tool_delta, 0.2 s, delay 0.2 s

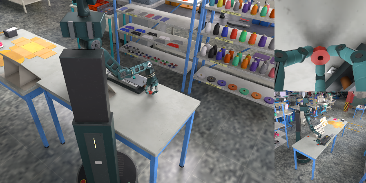R 98 1176 1478, -9 99 8, -79 -12 60, 29, tips 0 -23 152, 20 11 152, -20 11 152. Base. Camera 1204, -1 62 78, 100 1 0

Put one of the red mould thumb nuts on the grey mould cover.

R493523435500501494485t500522489i472483482m528484482 B500500500
